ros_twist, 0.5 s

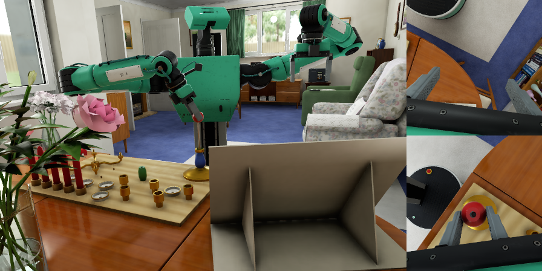R 449 2 236, -21 42 -88, 90 44 0, 38. L 352 407 344, 0 0 -100, 0 100 0, 110. Base. Camera 1427 134 427, -96 -11 -26, -10 99 -5

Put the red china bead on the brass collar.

right_twist: {linear: {x: -0.001, y: 0.000, z: -0.148}, angular: {x: 0.00, y: 0.00, z: 0.00}}
right_gripper: {position: 0.027}
left_twist: {linear: {x: 0.000, y: 0.000, z: 0.000}, angular: {x: 0.00, y: 0.00, z: 0.00}}
left_gripper: {position: 0.110}
cmd_vel: {linear: {x: 0.000, y: 0.000}, angular: {z: 0.000}}
